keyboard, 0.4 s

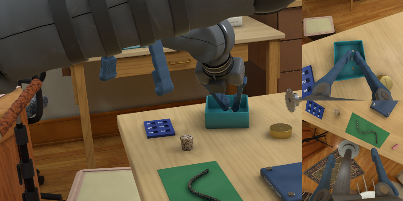R -47 253 803, 0 100 0, 70 0 -71, 124. L 157 431 1123, 23 79 57, 92 0 -38, 7. Camera 468, -3 34 94, 100 8 0

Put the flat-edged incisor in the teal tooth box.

L> f4
